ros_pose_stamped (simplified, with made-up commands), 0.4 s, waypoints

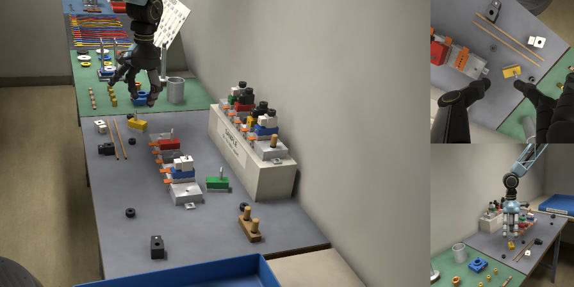R 649 -111 137, -1 1 -100, -10 99 1, 48, tips 0 -37 176, 30 125 157, 0 35 178, -30 123 159. Camera -73 -1199 681, 62 63 -47, 74 -66 9
pose: {position: {x: 0.6492, y: -0.1106, z: 0.1374}, orientation: {x: 0.051, y: -0.999, z: -0.003, w: 0.005}}
gripper: {position: 0.0482}
thumb: {thumb_x: 0.0000, thumb_y: -0.0366, thumb_z: 0.1757}
index: {index_x: 0.0303, index_y: 0.1246, index_z: 0.1570}
middle: {middle_x: 0.0000, middle_y: 0.0348, middle_z: 0.1783}
ring: {ring_x: -0.0303, ring_y: 0.1229, ring_z: 0.1587}

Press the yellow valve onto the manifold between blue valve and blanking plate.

pose: {position: {x: 0.6558, y: -0.0736, z: 0.1120}, orientation: {x: 0.210, y: -0.978, z: -0.003, w: 0.004}}
gripper: {position: 0.0484}
thumb: {thumb_x: 0.0000, thumb_y: -0.0360, thumb_z: 0.1760}
index: {index_x: 0.0303, index_y: 0.1243, index_z: 0.1572}
middle: {middle_x: 0.0000, middle_y: 0.0350, middle_z: 0.1782}
ring: {ring_x: -0.0303, ring_y: 0.1250, ring_z: 0.1568}
